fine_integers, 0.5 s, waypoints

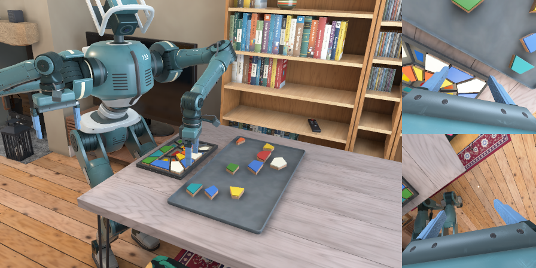R 260 -362 207, 0 0 -100, 0 -100 0, 110. L 453 28 64, 1 0 -100, 58 -82 0, 91. Base. Camera 1280 -700 621, -67 63 -39, 67 74 2
25952,-36186,20736,-31403,7,-7,11000,45320,2766,6408,-29923,-9534,-152,9058,0,0,0

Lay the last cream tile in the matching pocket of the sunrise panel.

25991,-36183,20755,-31411,8,-1,11000,54163,16009,6390,-31166,3565,-151,6257,-21,16,1
